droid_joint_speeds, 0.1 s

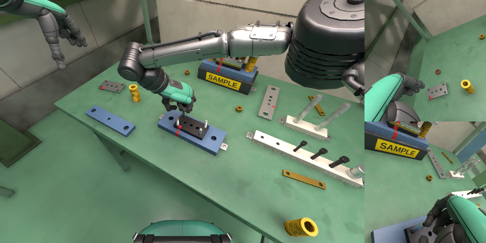R joints 107 0 -110 80 86 -105 152, 483 9 84, 0 0 -100, 24 -97 0, 7, tips 17 31 106, 18 63 108, 6 44 74, -10 41 66, -21 39 58. L joints 99 71 -71 112 -105 81 -139, 519 283 261, -1 0 -100, -100 0 1, 96, tips 15 12 123, 21 -106 124, 4 -106 125, -13 -107 122, -28 -104 102. Torso joints 235. Base. Head 0 44. Camera 139 0 459, 62 0 -79, 0 -100 0

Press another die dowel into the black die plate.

[-0.02, 0.00, -0.01, 0.00, -0.01, 0.02, 0.01, 0.92, 0.000, 0.000, 0.000, 0.000, 0.000, 0.000, 0.000, 0.000, 0.000, 0.000, 0.000, 0.000, 0.002, -0.002, 0.012, 0.00, 0.00, 0.00, 0.00, 0.00, 0.01, 0.01, 0.00, 0.000, 0.000, 0.000, 0.000, 0.000, 0.000, 0.000, 0.000, 0.000, 0.000, 0.000, 0.000, 0.000, 0.000, 0.000, 0.000, 0.000, 0.000, 0.00, 0.00, 0.00]
